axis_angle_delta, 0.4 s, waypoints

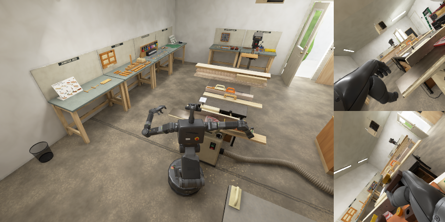R 226 -680 1001, 72 68 13, 68 -73 6, 0, tips 15 48 119, 21 51 124, 4 45 121, -13 49 122, -29 55 109. L 498 291 1012, 43 -45 -78, -55 56 -62, 58, tips 15 -10 124, 21 -83 125, 4 -83 125, -12 -84 121, -28 -85 110. Base. Camera -1240 303 2289, 80 -2 -59, -4 -100 -1

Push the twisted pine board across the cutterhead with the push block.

right position: 0.0 0.1 0.3; rotation: 0.82 0.58 0.01 0.6; thumb: 1.0 3.7 -2.7; index: -0.3 -2.7 -1.7; middle: 0.1 -0.5 -0.3; ring: 0.0 0.1 0.0; little: 0.1 0.0 0.0
left position: 0.0 0.1 0.0; rotation: -0.89 0.45 -0.03 0.1; thumb: 0.0 0.0 0.0; middle: 0.0 0.0 0.0; ring: 0.0 0.0 0.1; little: 0.0 0.0 0.0
base: 0.0 0.0 0.0
